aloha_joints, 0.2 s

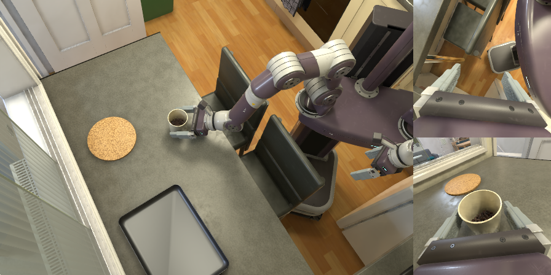R joints 57 8 67 84 -148 51 -11, 256 -655 49, 11 -92 -37, -99 -12 -1, 94. L joints -28 3 -4 133 27 44 72, 286 -13 167, -4 -34 -94, -89 43 -12, 94. Torso joints 702. Camera 789 -443 1174, -41 -7 -91, -27 96 4
[-0.487, 0.050, -0.066, 2.314, 0.475, 0.770, 1.255, 1.00, 0.988, 0.144, 1.176, 1.473, -2.576, 0.884, -0.192, 1.00, 0.702]

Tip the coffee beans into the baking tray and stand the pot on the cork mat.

[-0.488, 0.052, -0.073, 2.313, 0.471, 0.776, 1.260, 1.00, 1.003, 0.163, 1.204, 1.403, -2.585, 0.867, -0.201, 1.00, 0.701]
